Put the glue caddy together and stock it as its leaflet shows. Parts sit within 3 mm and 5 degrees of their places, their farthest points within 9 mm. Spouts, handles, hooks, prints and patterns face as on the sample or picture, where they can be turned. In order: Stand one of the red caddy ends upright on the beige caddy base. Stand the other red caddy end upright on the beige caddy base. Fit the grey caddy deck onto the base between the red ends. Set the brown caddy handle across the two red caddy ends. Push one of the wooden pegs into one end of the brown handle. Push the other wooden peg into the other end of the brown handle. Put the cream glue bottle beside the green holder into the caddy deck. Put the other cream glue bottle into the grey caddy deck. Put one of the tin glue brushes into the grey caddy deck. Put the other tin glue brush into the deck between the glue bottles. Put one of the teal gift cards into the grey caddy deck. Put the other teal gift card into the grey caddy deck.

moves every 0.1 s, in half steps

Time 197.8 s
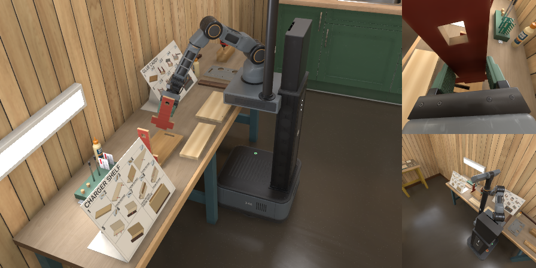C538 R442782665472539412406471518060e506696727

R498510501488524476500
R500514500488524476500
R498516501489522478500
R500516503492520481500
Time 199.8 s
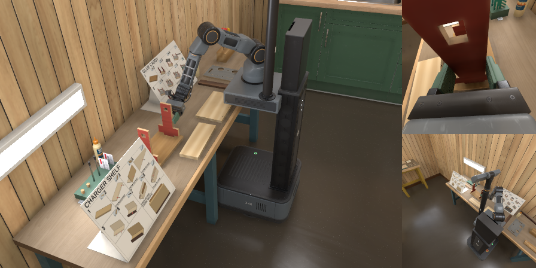C538 R445795667460536415409500542060e502702724

R500512500
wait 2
R502520499
R502528499
R502534499
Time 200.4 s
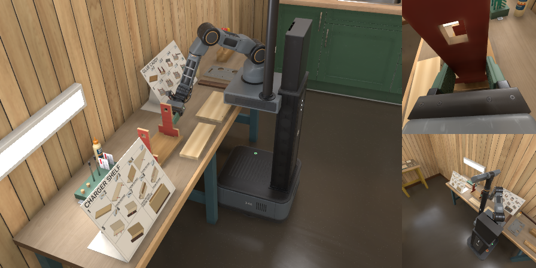C538 R445796667460535415409500542060e501704724

R500536500
hold
hold
hold
R500514500503500497500
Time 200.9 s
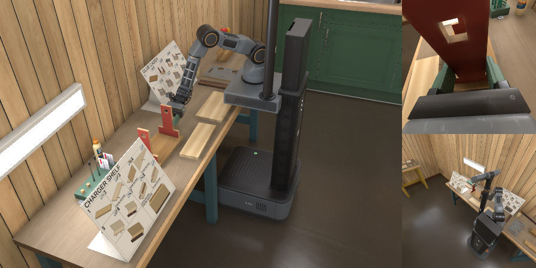C538 R445798667460534415409500542060e500706724

R500506500502500499500
R500500500
R500494500500500500500
hold
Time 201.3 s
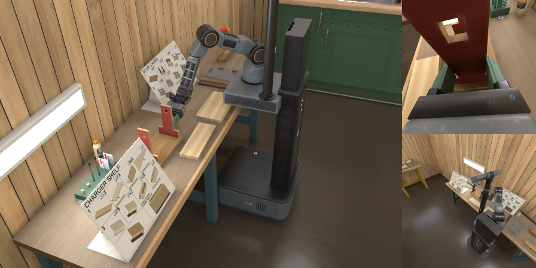C538 R445798667460534415409500542060e501705724

hold
hold
hold
R500500500500500500500
R500504500500500500513
